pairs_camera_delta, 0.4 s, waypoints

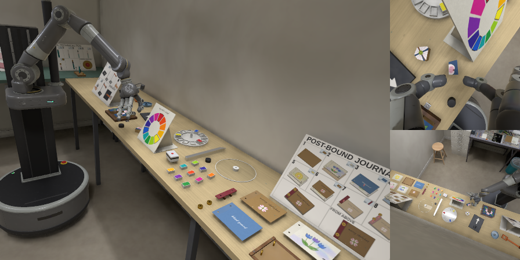R -337 -98 1403, 25 93 28, -34 36 -87, 33, tips 0 -29 158, 30 125 157, 0 27 160, -30 125 157. Base. Camera 625, 12 -91 -40

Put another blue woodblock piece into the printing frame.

position x=+17 y=+39 z=+17 rotation rx=-2.1 ry=-6.5 rz=+0.4 grip=+1 thumb thumb_x=+0 thumb_y=+0 thumb_z=+0 index index_x=+0 index_y=+0 index_z=+0 middle middle_x=+0 middle_y=+1 middle_z=+0 ring ring_x=+0 ring_y=+0 ring_z=+0 | base forward=+0 left=+0 turn_left=+0.0
